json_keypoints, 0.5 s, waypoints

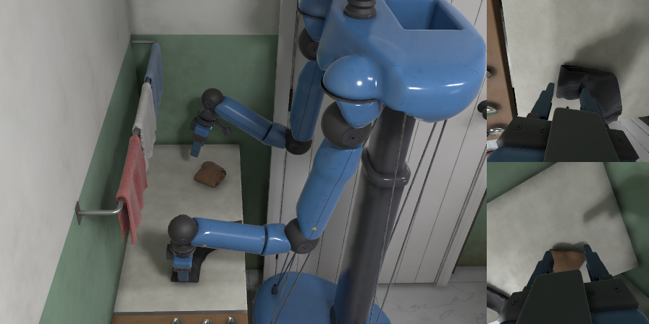R 452 -333 892, 26 -7 -96, -26 -97 0, 60. L 476 187 841, 4 -26 -97, -5 -97 26, 52. Base. Camera 364 1187 2014, -4 -79 -62, -100 4 2
{"right": {"points": [420.5, -324.1, 1007.2, 462.1, -294.3, 891.5, 441.3, -371.6, 891.8]}, "left": {"points": [470.6, 217.9, 956.8, 473.8, 152.3, 850.2, 477.8, 221.7, 831.8]}, "base": [0.0, 0.0, 0.000]}

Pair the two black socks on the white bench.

{"right": {"points": [420.6, -324.3, 1007.4, 462.2, -294.5, 891.7, 441.4, -371.9, 892.0]}, "left": {"points": [471.2, 225.5, 954.6, 474.4, 156.1, 850.4, 478.1, 224.7, 829.6]}, "base": [0.0, -0.1, 0.000]}
